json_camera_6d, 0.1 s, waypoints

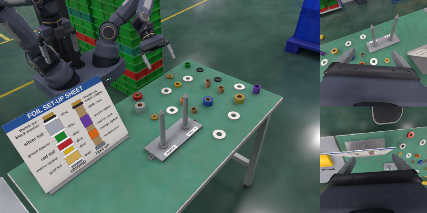R -369 -199 1027, 4 77 64, 68 -49 54, 110. L 7 -202 1234, 43 88 -18, -90 41 -17, 110. Base. Camera 1699, -4 -77 -64
{"right": {"position": [-0.369, -0.199, 1.027], "rotation": [-0.731, -0.411, 0.545, 0.681, -0.491, 0.543], "gripper": 0.110}, "left": {"position": [0.007, -0.202, 1.234], "rotation": [0.076, -0.234, -0.969, -0.898, 0.407, -0.168], "gripper": 0.110}, "base": [0.000, 0.000, 0.000]}

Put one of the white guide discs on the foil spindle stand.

{"right": {"position": [-0.370, -0.199, 1.026], "rotation": [-0.731, -0.410, 0.546, 0.681, -0.490, 0.544], "gripper": 0.110}, "left": {"position": [0.011, -0.209, 1.260], "rotation": [0.220, -0.201, -0.955, -0.859, 0.424, -0.287], "gripper": 0.110}, "base": [0.000, -0.001, 0.000]}
